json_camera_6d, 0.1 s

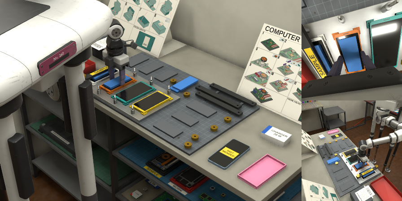R -137 -86 2044, 2 84 54, 69 38 -61, 53. Base. Camera 1929, -2 -84 -54
{"arm": {"position": [-0.137, -0.086, 2.044], "rotation": [0.719, -0.386, 0.578, 0.695, 0.376, -0.613], "gripper": 0.053}, "base": [0.000, 0.000, 0.000]}

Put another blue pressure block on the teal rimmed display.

{"arm": {"position": [-0.133, -0.103, 2.032], "rotation": [0.719, -0.386, 0.578, 0.695, 0.376, -0.613], "gripper": 0.053}, "base": [0.000, 0.000, 0.000]}
